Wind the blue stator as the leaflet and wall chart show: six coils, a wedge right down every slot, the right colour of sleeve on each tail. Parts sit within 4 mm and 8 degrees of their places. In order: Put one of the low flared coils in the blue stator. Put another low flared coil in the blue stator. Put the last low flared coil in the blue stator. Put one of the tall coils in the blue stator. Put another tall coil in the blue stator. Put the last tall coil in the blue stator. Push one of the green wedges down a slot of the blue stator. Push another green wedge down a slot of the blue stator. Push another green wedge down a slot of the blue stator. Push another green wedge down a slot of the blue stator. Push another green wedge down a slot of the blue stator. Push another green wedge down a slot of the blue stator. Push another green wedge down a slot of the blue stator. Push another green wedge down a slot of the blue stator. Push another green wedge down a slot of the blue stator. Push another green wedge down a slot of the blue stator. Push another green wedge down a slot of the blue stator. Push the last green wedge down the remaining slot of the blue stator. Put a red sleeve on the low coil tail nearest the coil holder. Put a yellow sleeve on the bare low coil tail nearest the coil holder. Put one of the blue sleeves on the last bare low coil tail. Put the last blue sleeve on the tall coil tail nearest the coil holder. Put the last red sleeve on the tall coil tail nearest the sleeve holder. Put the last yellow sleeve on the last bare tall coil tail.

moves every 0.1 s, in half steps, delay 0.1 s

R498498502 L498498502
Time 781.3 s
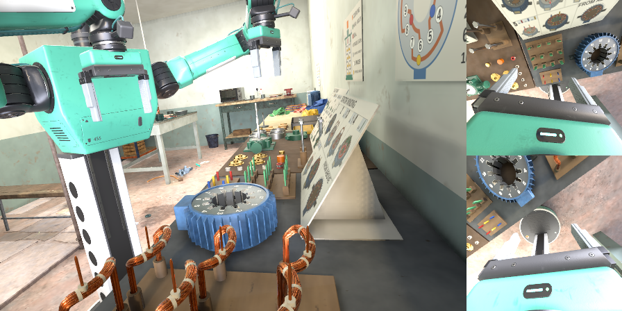C514 R440508397500600500440499420110e380466329 L529494458500600500439500421110e524452551

B500496504
B499487513
B498473526
B497460539
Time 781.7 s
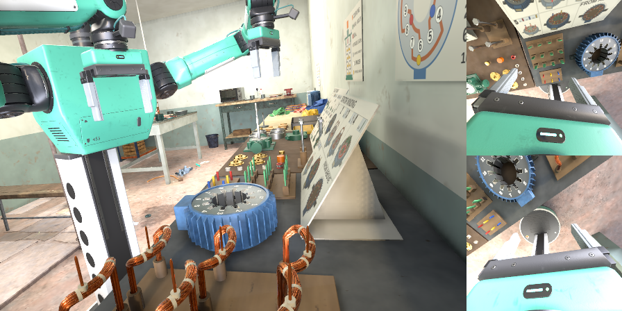C514 R441508397499600499443499418110e382465325 L527495461500600500442500419110e518452552

R491500494 B497449550
B497442557
B498438561
B498435565
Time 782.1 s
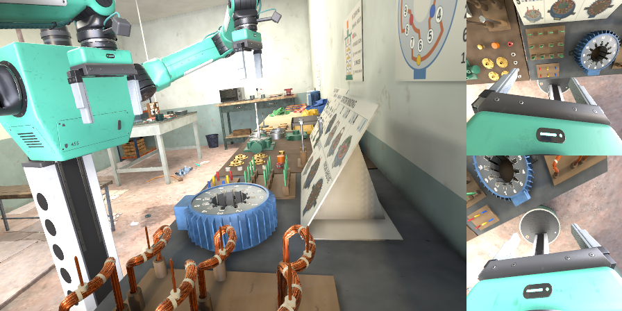C514 R438508389500600500454499411110e389466313 L515494464500600500453500412110e499452554

L500500500 B498437563
B497442558
B497449551
B497459540
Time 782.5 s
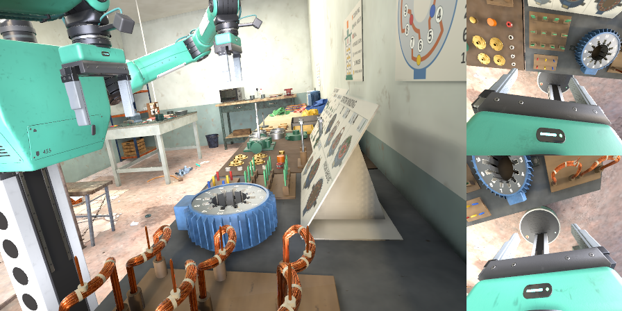C514 R439508380500600500471499404110e405466297 L501494468500600500470500405110e469452554

B498472527
B499486514
hold
hold
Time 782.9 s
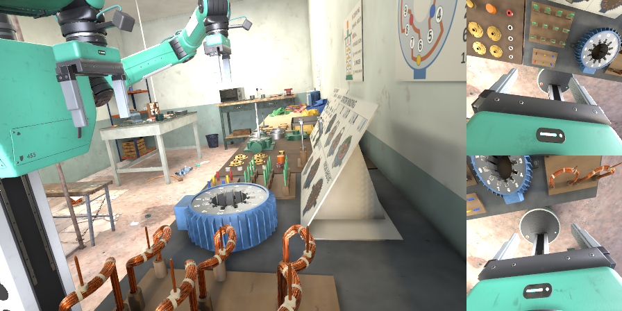C514 R440508377500600500477500403110e413466290 L496494468500600501476501403110e454452551

hold
hold
hold
hold
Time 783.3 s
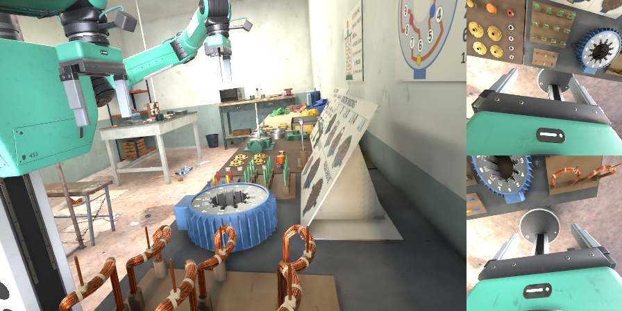C514 R440508377500600499477499403110e413466290 L496494469500600500476500403110e454452552

hold
hold
R500500498500502500460 L502506502500500500460
R504502491500506500460 L507520506500500502460
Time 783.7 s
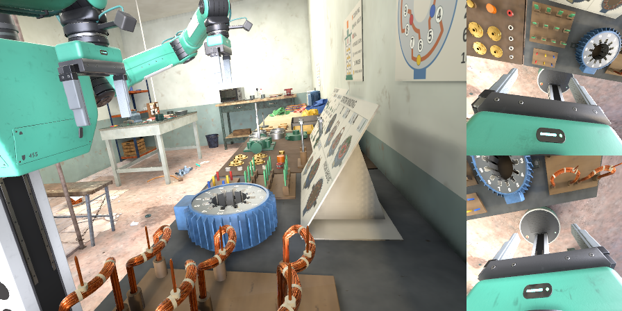C514 R440508377500600499477499403108e413466290 L496495469500600500476500403106e454452552

R515508477500520500460 L521548515501500504460
R528516465498532500460 L534574524501500504460
R536520457498538500463 L543592528501500506460
R537520455498540502500 L547596531503502507476e515536495
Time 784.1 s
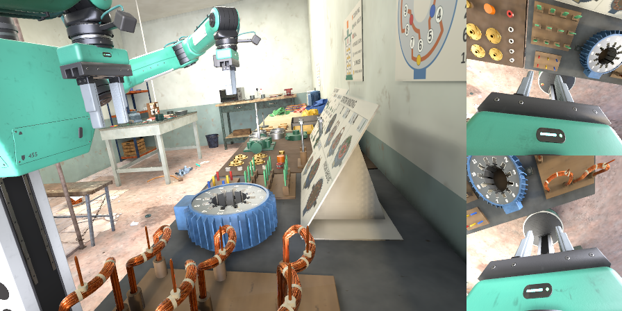C514 R444511372499600499461499408037e410467288 L502506473497600501476500403035e455457552

R535520452498540500500 L547598531503502507500e516532491
R535520452498540500500 L545598530501500506500e519536488
R537518455500540500500 L536600524501500506500e519538488
R534520456500540502500 L529600519501500506500
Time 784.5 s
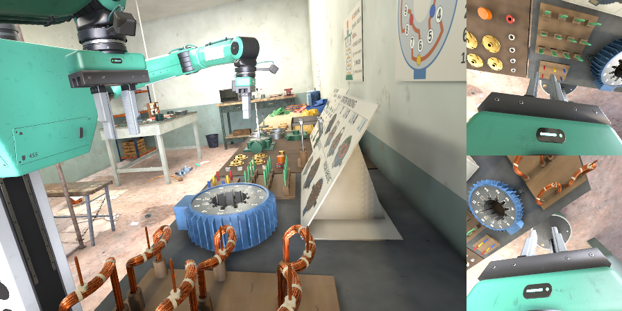C514 R452515363498600498437497423031e406470284 L512527479491600502476499403022e458465552

R535520454498540500500 L514596511503500505500
R534522456498540500500 L503586505501500504500
R529524461498540500500 L496566501
R524530466498540502500 L496546499500500500500
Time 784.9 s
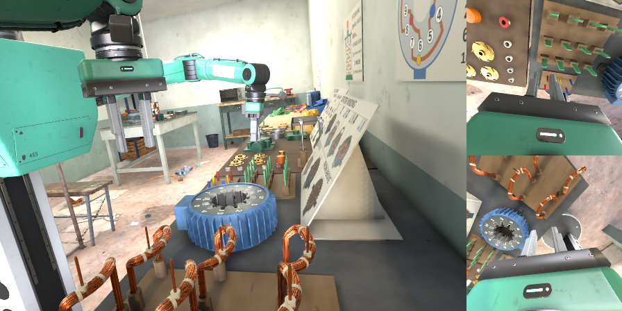C514 R460520353497600498417496445031e403473282 L515547481486599503475499403022e462473549

R521534472500540502500e498512498 L498528500
R517540477500540500500e498514498 L498518500
R510544482500540500500e500514500 L498510500
R505550489500540500500
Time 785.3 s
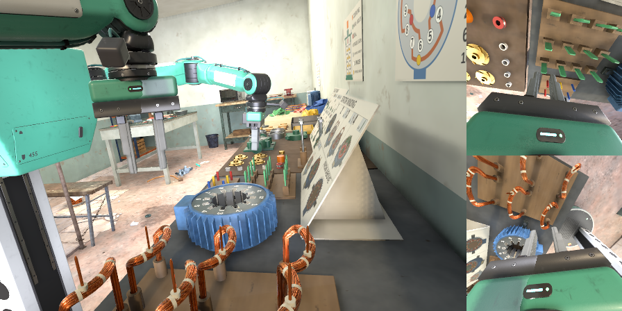C514 R465529348495600499403495475031e402476281 L515554481487599503475500403022e463476548

R499552494498540500500
R497556497500540502500
R494560501500540502500
R494562501500538500500
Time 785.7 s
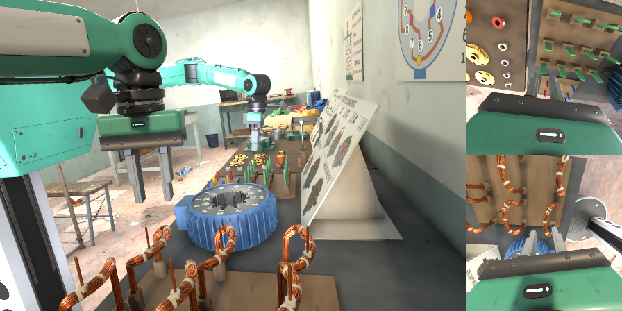C514 R465539347494600500400494500031e402480281 L515553481487599503475500403022e462477548

R493566503500534500500
R494564501500526500500
R496556501500514500500
R496546501
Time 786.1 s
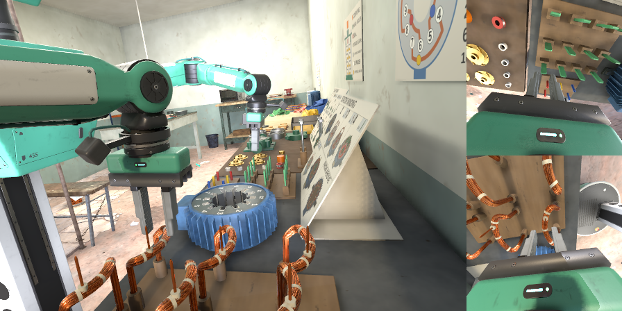C514 R464554347493600501403493523031e402487281 L515553481487599503475500403022e462477548

R496532501
R496520501500500500500
R498508500
hold
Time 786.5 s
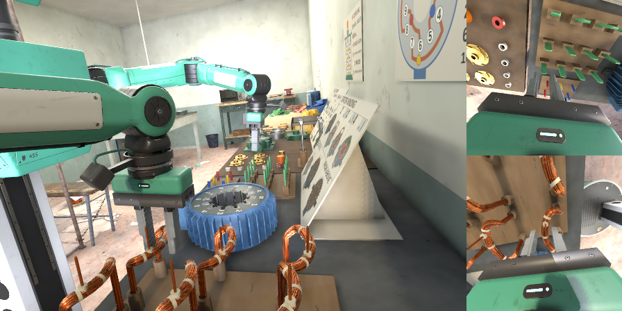C514 R464560347493600501403493523031e402490281 L515553481487599503475500403022e462477548

hold
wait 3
R496496501 L496496501e503492495
hold
hold
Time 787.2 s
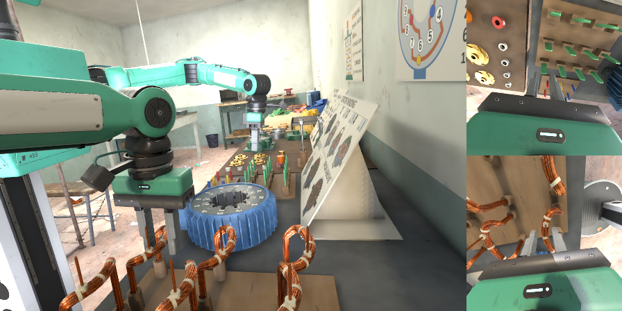C514 R463559347493600501403493523031e402490281 L515553481487599503475500403022e462476548

L498498500
hold
R498500500500500500468
hold
hold
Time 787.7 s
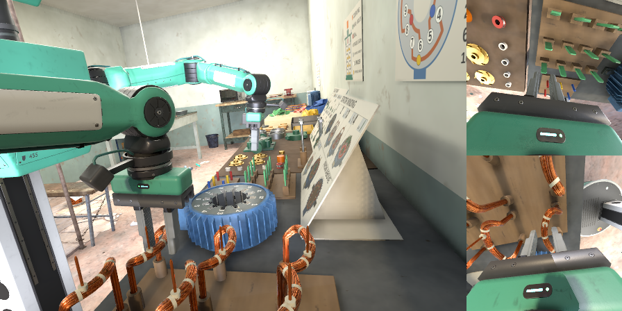C514 R463559347493600501403493523014e402490281 L514553481487599503475500403022e462475548

L498498500
hold
R498498500
R498496500
R498492500e502492500
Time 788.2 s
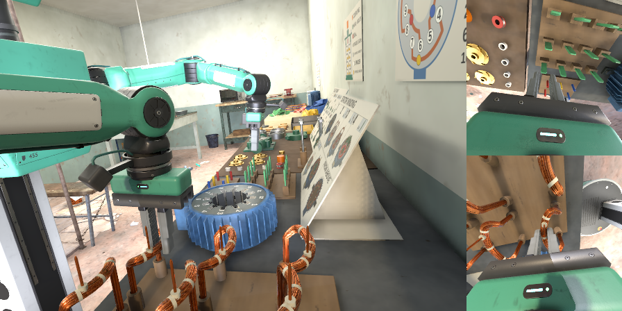C514 R463559347493600501403493524013e402490281 L514553481487599503475500403022e462475548

R498480500e502488500
R500448500e500476498
R504416501498500500500e502466498
R514396509498510498500e513460505
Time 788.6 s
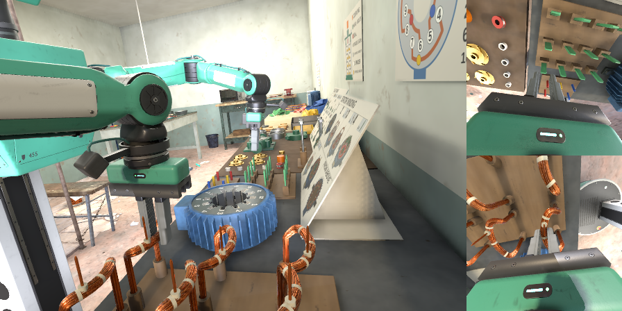C514 R463553347494600502403493524013e401487281 L514553481487599503475500403022e463475548

R526394522500522498500e529456519
R544412542500530498500
R562426561500532498500
R570434573498532498500
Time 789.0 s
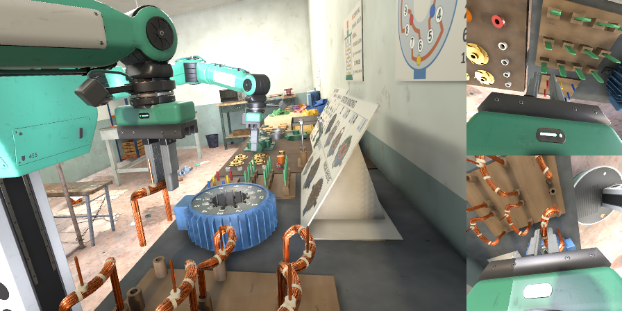C514 R470534353495600502408495540013e406479284 L514553481487599503475500403022e462475548

R570438573498532498500
R567436570498530498500
R567436568498530498500
R567444568498532498500
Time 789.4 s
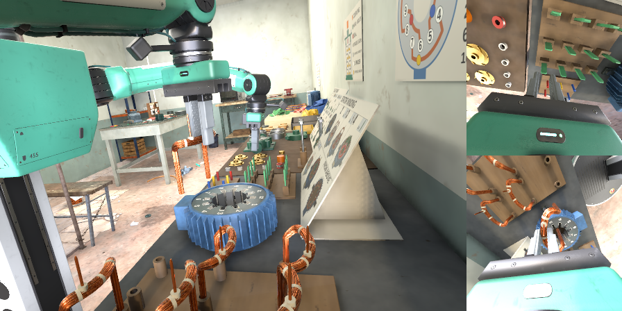C514 R486521368497600502420496559013e422472297 L515553481487599503475500403022e462475548

R564462565499534496500
R547508547499536496500
R525556526498536498500e523520527
R509582506498530498500e515532514
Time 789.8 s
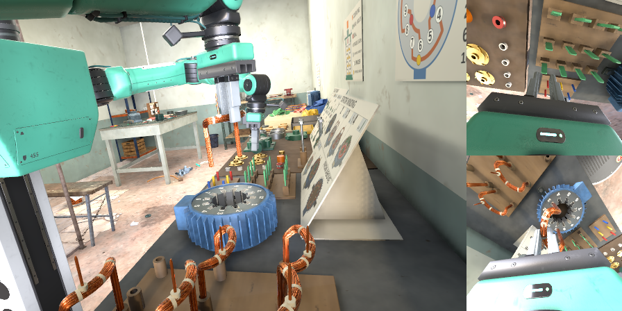C514 R498518380499600501437499578013e433468311 L515553481487599503475500403022e462475548

R500582498498520498500
R497568497500510498500
R496548499500504500500
R498530500
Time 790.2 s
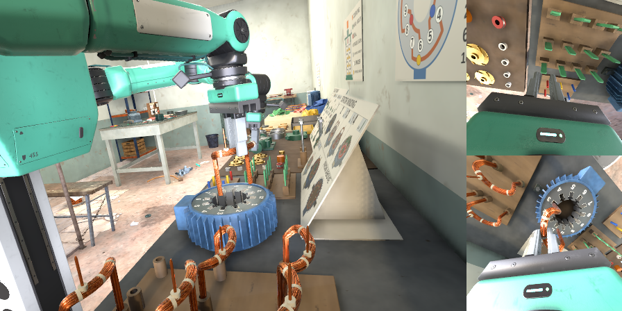C514 R499534380500600500448500585013e435475312 L515553481487599503475500403022e462475548

R498518500
R496508499
R496502499
hold
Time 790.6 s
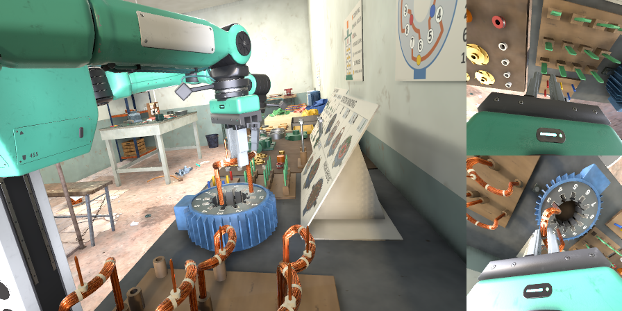C514 R499538381500600500448500585013e435477312 L515553481487599503475500403022e462475548

hold
R496504501500504500500
R494512501500506502500
R494518501500506502500
R496522499
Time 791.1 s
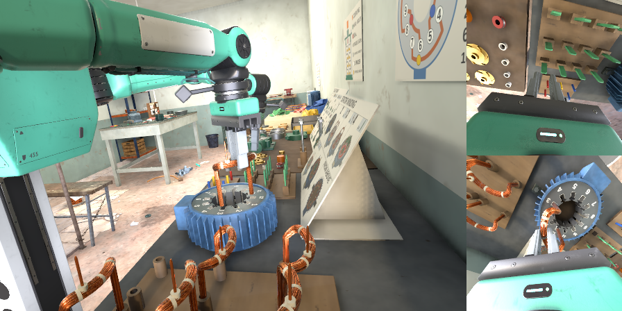C514 R498539381499600500450500586013e436478312 L514553481487599503475500403022e462475548

R496536499
R496552499
R496568499
R497572497
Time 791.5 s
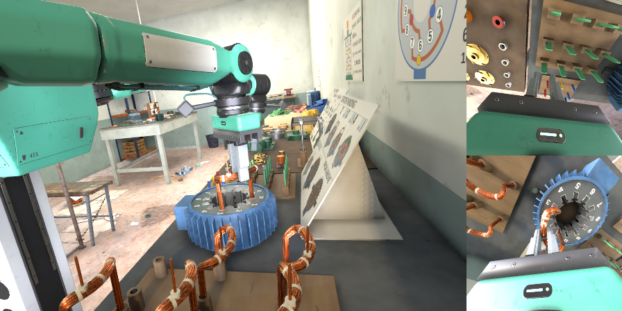C514 R498547381499600499451500587013e436482313 L514553481487599503475500403022e462475548

R497556497
R496536499
R496514499
hold
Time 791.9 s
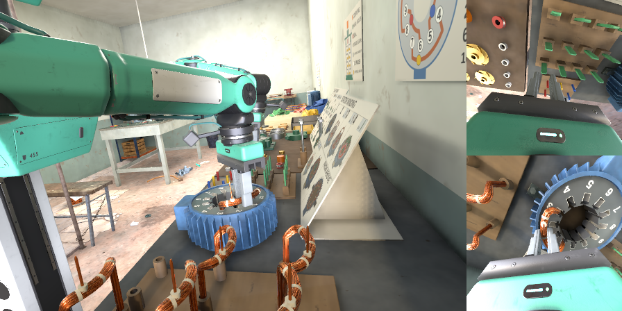C514 R498559381499600500451500587013e436488313 L515553481487599503475500403022e462475548

hold
hold
R494506499500500500519
hold
R497502497
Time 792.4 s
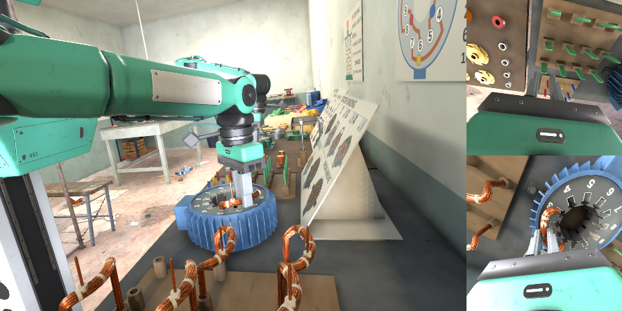C514 R498560381499600500451500587031e436489313 L514553481487599503475500403022e462475548

R498496498
R498494500
R498490500
R498468500
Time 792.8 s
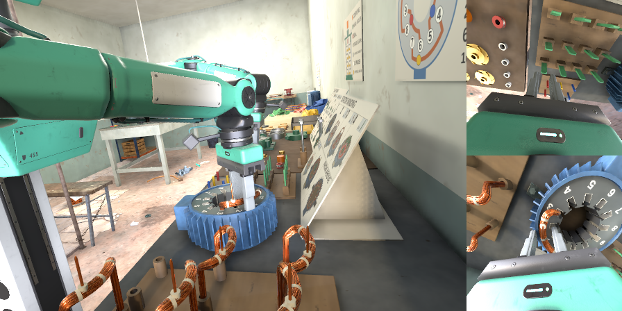C514 R498560381499600500451500587032e436489313 L514553481487599503475500403022e462475548

R497434497500498500500
R497410497502488500500
R497402493502474500500e498450498
R493420476502464500500
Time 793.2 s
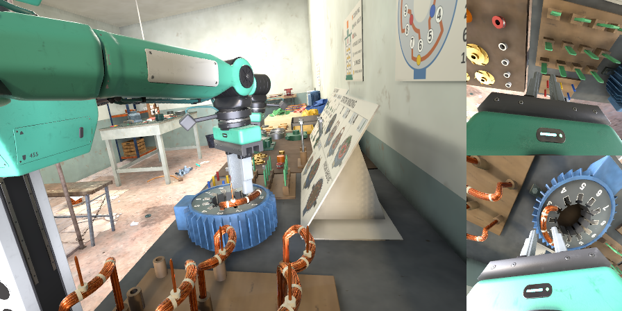C514 R498546381499600500446499584032e435480312 L514553481487599503475500403022e462475548

R489454448503460503500
R487484419503460503500
R484502404504460501500
R481512398502460500500
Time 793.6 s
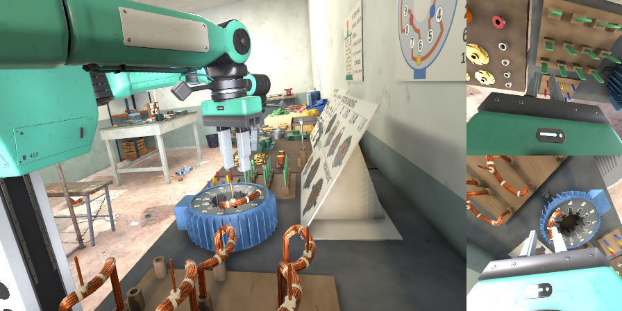C514 R497538371497600501427497568032e430478306 L514553481487599503475500403022e462475548

R482514396502460502500
R483518400502460502500
R483524410502460502500
R486540433500464502500
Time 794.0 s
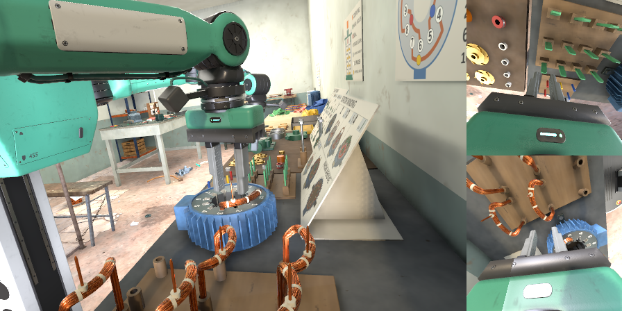C514 R493541350496600502410495544032e420481294 L514553481487599503475500403022e462475548

R489562467500472502500
R492568492500482502500e502528502
R496556501e505518505
R495538503
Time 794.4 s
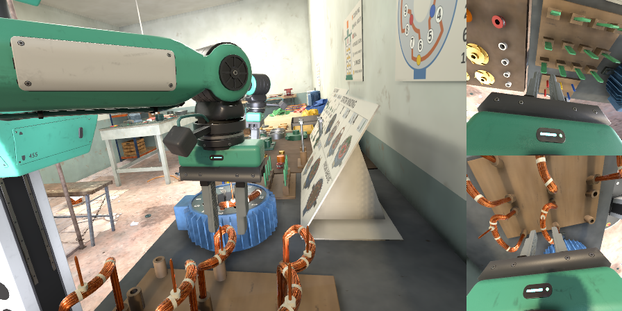C514 R491553341494600502403493524032e416486291 L514553481487599503475500403022e462475548

R496526501
R498512502
hold
hold
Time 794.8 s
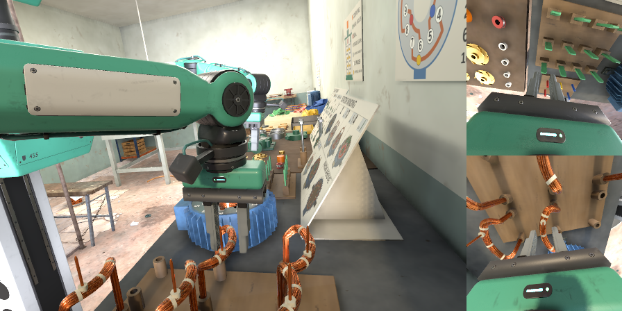C514 R491559341494600502403493524032e416488291 L514553481487599503475500403022e462475548

hold
R498502500
R500506498
hold
hold
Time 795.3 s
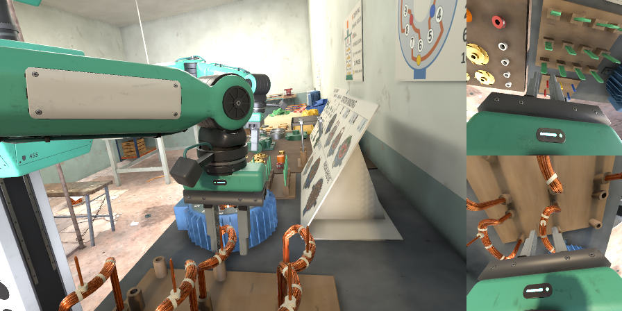C514 R491560341494600501403494524032e417488291 L514553481487599503475500403022e462475548

hold
R498498500500500500468
hold
hold
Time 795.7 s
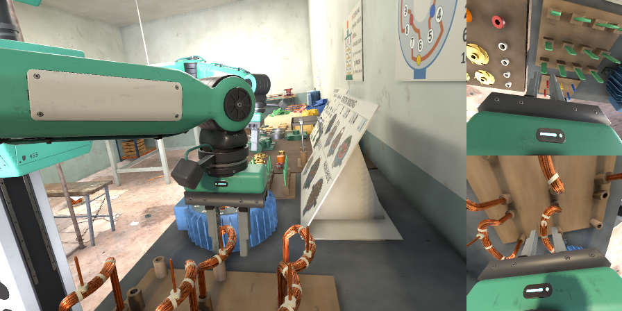C514 R491560341494600501403493524020e417488291 L514553481487599503475500403022e462475548

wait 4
R498496500
R500480500
R500452500
R502426500500506498500
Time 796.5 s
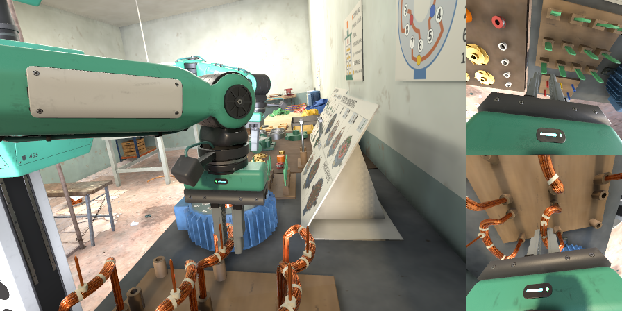C514 R491558341493600501403493524013e417488291 L515553481487599503475500403022e462475548

R504416501500516498500
R504422501500528500500
R502434498500536500500
R502446500500538500500
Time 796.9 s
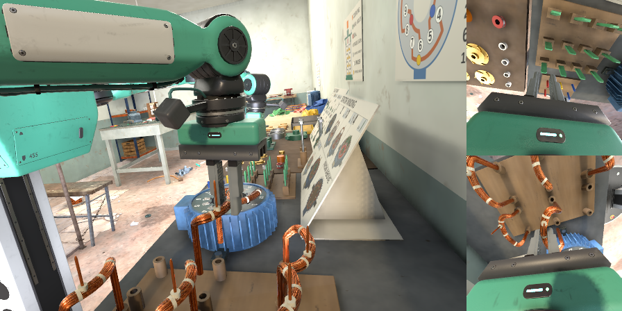C514 R493542341494600502407494537013e416482291 L514553481487599503475500403022e462475548

R500448500500540500500
R500448500500540500500
R500450502498540500500
R499454506498540500500
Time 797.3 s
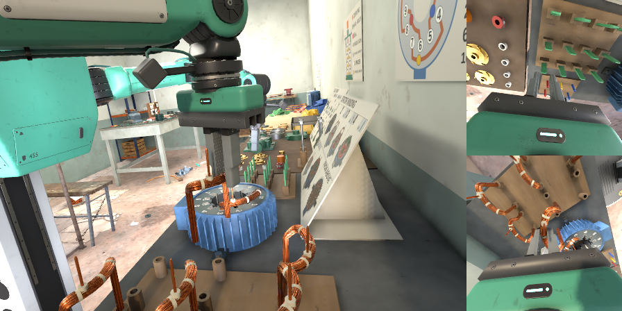C514 R493532341496600503422494562013e416477290 L514553481487599503475500403022e462475548

R497458512500540500500
R493464515500538500500e503480505
R492468519500538500500e505476507
R489472524500540500500e507484508
